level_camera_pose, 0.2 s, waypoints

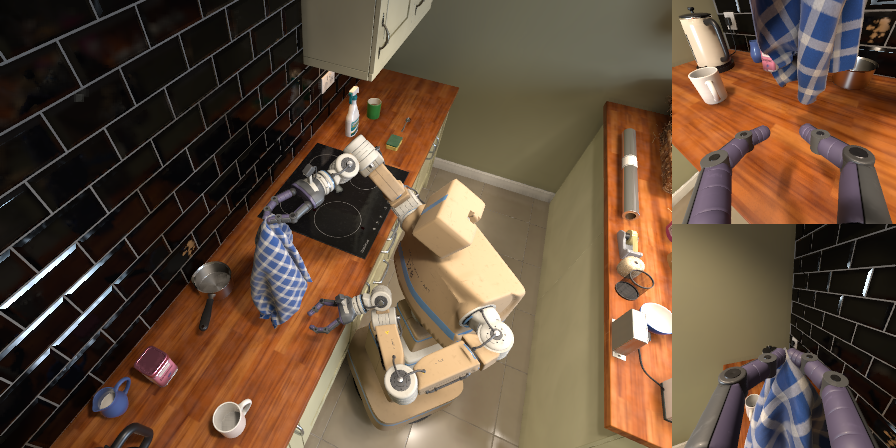R -137 669 574, -74 8 -67, -67 1 74, 0, tips 0 -5 146, 0 9 148. L -46 1120 528, -91 38 -15, -15 1 99, 31, tips 0 25 146, 0 -23 146. Camera 2165, 2 77 64, 100 -3 0
R466667394426508433433501574000t500500500i500500500 L489780382409538485485501599031t500500500i500500500

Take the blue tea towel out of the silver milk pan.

Rt500527483i500459471 L488781387408538487486500599032i500499501
